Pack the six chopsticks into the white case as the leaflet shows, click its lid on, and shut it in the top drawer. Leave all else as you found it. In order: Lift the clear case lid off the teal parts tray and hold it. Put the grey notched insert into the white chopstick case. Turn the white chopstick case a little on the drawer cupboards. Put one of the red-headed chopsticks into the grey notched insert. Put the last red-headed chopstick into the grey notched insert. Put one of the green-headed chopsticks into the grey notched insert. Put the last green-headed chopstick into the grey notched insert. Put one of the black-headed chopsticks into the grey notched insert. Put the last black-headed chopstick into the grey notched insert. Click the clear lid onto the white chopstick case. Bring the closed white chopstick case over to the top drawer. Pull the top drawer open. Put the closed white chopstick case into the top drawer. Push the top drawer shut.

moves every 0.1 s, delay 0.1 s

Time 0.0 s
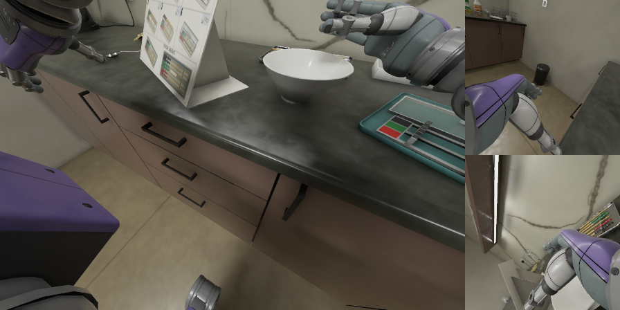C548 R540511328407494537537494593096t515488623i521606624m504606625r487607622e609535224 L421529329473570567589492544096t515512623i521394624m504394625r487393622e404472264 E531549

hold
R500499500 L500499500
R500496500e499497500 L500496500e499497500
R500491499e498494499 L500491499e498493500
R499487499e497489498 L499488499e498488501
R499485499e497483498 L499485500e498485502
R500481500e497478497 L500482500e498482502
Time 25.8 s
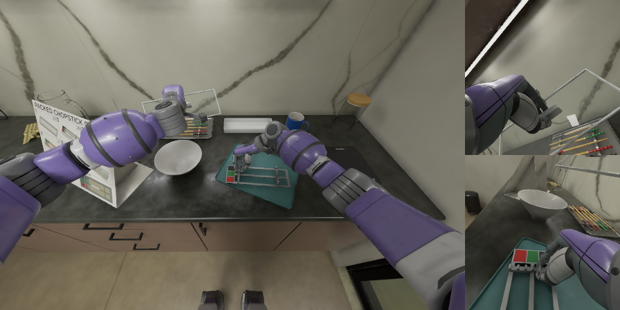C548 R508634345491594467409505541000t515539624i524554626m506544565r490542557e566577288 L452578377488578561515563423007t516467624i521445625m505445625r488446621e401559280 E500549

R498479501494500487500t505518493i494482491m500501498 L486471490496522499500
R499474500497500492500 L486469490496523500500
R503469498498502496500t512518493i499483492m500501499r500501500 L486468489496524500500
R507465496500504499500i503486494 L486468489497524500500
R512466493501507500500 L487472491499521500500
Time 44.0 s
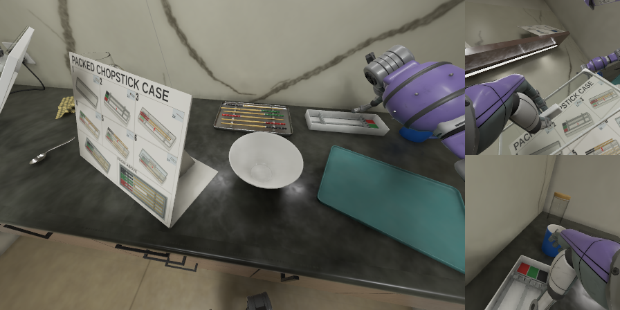C548 R629578364516593532598488486096t514465608i521629607m504625611r485623609e609550279 L406521316553576537438565456007t516467624i521445625m504445625r488446621e387550243 E486549

R499500501499497501500t500505505i500495505m500497505r501497504
R497499502499490503500t500511509i500489509m500489509r500490508
R495498502498483506500t500512509i500489509m500488509r500489509
R492497504496476508500t500510507i500488509m500494504r500495504e514486485
R490497505494471508500i500496503m500496503r500496503
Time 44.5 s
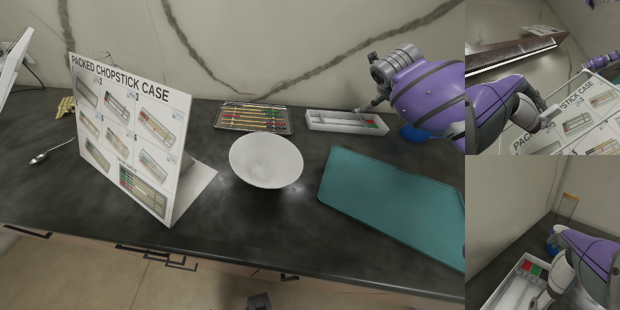C548 R627578365504595531600494505096t515474615i521620615m504618618r487618615e613546274 L406521316553576537438565456007t516467624i521445625m504445625r488446621e387550243 E486549

R489497506493467507500t500504502i500495503m500496503
R488498507493466505500t500497499i500499500m500499501
R487497507493466502500t500499499i500494503m500497501
R487497507494465500500t500497498i500499501m500499501
R486498507496464497500t500503501i500501499m501500500
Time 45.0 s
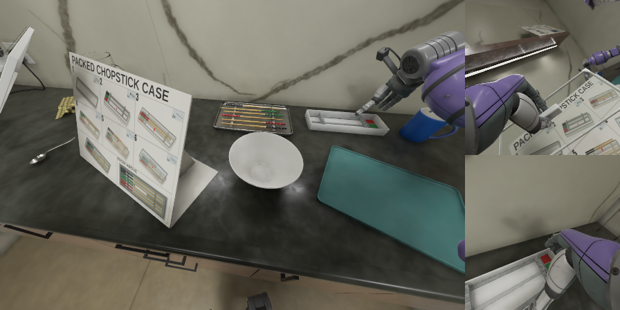C548 R619577368482598513578507562096t515477618i521612620m504615620r487615617e615543272 L406521316553576537438565456007t516467624i521445625m504445625r488446621e387550243 E486549

R485499507498465495500t500508503i500499500m500498501
R485499506500465494500t500501501i500501500m501500500
R487501505502467494500t500501501i500499501m500499501
R488504504503471494500t500506502i500496502m500497501
R492509503503480496500t500499500i501500500m500501500
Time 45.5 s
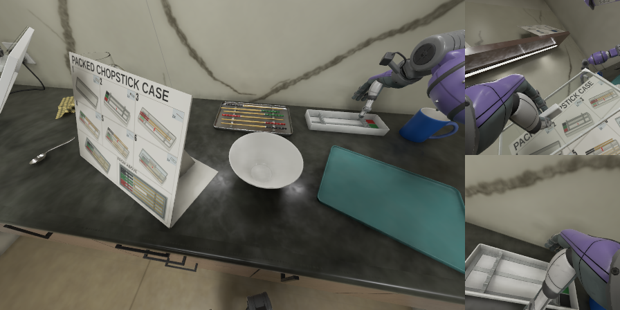C548 R612577371488599501527503596096t515480619i521613620m504614621r487614617e614544273 L406521316553576537438565456007t516467624i521445625m504445625r488446621e387550243 E486549

R496513502502491498500t500498499m500501500
R499511500500498500500i500503499
R500505500
R500501500500500500500
hold
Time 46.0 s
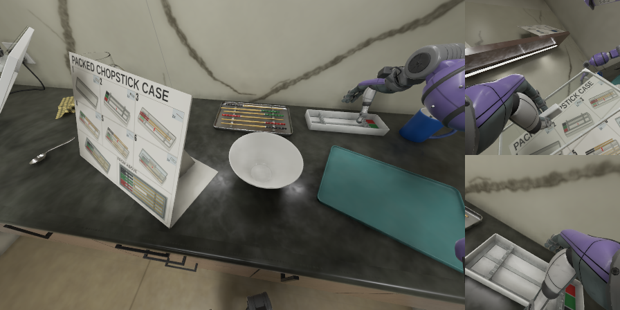C548 R610581371490599501513500599096t515480619i521614620m504614621r487614617e614545273 L406521316553576537438565456007t516467624i521445625m504445625r488446621e387550243 E486549

hold
R501508500t500504501i500498501m500498500r500498501
R501517500t500508503i500495502m500497501
R500521500t500503501i500498501m500499500e501503497
R500520500t500505502i500497501m500498501e501502498
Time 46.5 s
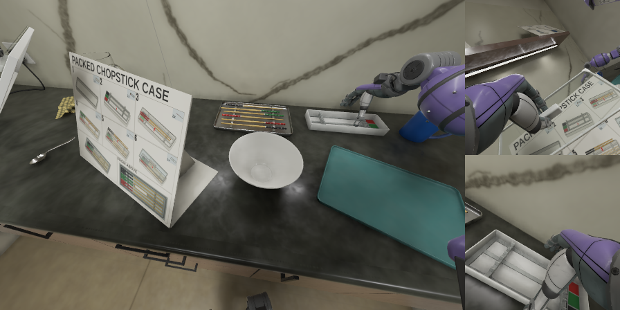C548 R611587371490600501513500599096t515485621i521610621m504612622r487613618e614546272 L406521316553576537438565456007t516467624i521445625m504445625r488446621e387550243 E486549

R500517500t500508502i500496501m500497500
R500513500t500497499i500501499m500500501
R500507500i500503499m500501500
hold
hold
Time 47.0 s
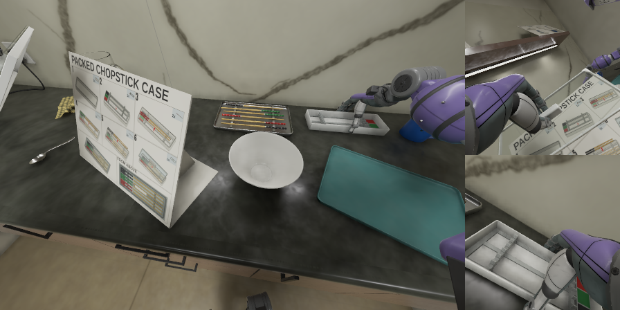C548 R611592371490600501513500599096t515483620i521612621m504612622r487613618e614548272 L406521316553576537438565456007t516467624i521445625m504445625r488446621e387550243 E486549

Rt501504503i500496502m500494503r500495503
Rt500510505i500491505m500489504r500489503
Rt500511505i500489505m500489503r500488503
Rt500506502i500490503m500491501r500491501
Rt500499500i500502500
